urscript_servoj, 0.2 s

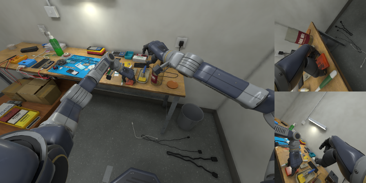R joints 26 90 -82 89 41 -24 49, 610 84 276, 50 50 -71, 50 50 71, 21, tips 15 21 124, 15 72 125, 6 44 74, -10 40 66, -22 39 60. L joints 22 73 -52 27 87 -76 -102, 690 205 15, 32 0 -95, 1 100 0, 35, tips 15 -11 124, 15 -78 125, 6 -44 72, -10 -40 64, -22 -40 58. Torso joints 445. Camera 112 18 546, 67 15 -73, 22 -98 0
servoj([0.4587, 1.5665, -1.4275, 1.5616, 0.7100, -0.4227, 0.8510]) # right
rq_move(198) # right
set_thumb([0.015, 0.021, 0.124]) # right
set_index([0.015, 0.072, 0.125]) # right
set_middle([0.006, 0.044, 0.074]) # right
set_ring([-0.010, 0.040, 0.066]) # right
set_little([-0.022, 0.039, 0.060]) # right
servoj([0.3812, 1.2668, -0.9058, 0.4764, 1.5241, -1.3285, -1.7832]) # left
rq_move(161) # left
set_thumb([0.015, -0.011, 0.124]) # left
set_index([0.015, -0.078, 0.125]) # left
set_middle([0.006, -0.044, 0.072]) # left
set_ring([-0.010, -0.040, 0.064]) # left
set_little([-0.022, -0.040, 0.058]) # left
set_torso([0.445])

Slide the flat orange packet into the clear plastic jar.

servoj([0.4592, 1.5655, -1.4271, 1.5628, 0.7086, -0.4233, 0.8514]) # right
rq_move(199) # right
set_thumb([0.015, 0.022, 0.124]) # right
set_middle([0.006, 0.044, 0.075]) # right
set_little([-0.021, 0.039, 0.060]) # right
servoj([0.3898, 1.2887, -0.9156, 0.4977, 1.5326, -1.3465, -1.7548]) # left
rq_move(201) # left
set_thumb([0.016, -0.029, 0.122]) # left
set_index([0.017, -0.059, 0.122]) # left
set_middle([0.006, -0.044, 0.069]) # left
set_ring([-0.010, -0.040, 0.061]) # left
set_little([-0.021, -0.039, 0.056]) # left
